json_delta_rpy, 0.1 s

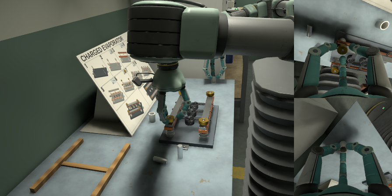R 352 -449 885, 0 0 -100, -23 97 0, 18, tips 0 -17 146, 15 9 146, -14 8 146. L 441 63 930, 0 0 -100, 73 -68 0, 37, tips 0 26 146, 23 -13 147, -23 -14 147. Base. Camera 272 738 1289, 31 -87 -39, -95 -30 -8

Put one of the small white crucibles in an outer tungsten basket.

{"right": {"position": {"x": 0.0, "y": -0.1, "z": 1.2}, "grip": 0.02, "thumb": {"thumb_x": 0.0, "thumb_y": 1.0, "thumb_z": -0.8}}}
